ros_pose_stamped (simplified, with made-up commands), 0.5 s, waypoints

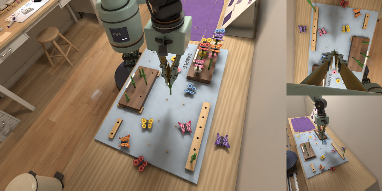R 688 350 1021, 3 1 -100, -33 -94 -2, 6. Base. Camera 1092 349 1531, -53 -17 -83, -7 99 -15
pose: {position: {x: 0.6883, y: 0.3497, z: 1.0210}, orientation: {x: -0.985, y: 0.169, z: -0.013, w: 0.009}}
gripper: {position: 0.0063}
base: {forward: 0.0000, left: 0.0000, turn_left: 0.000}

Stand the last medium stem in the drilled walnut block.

pose: {position: {x: 0.5337, y: 0.2595, z: 1.0132}, orientation: {x: -0.986, y: 0.169, z: -0.002, w: 0.001}}
gripper: {position: 0.0042}
base: {forward: -0.0001, left: 0.0000, turn_left: 0.000}
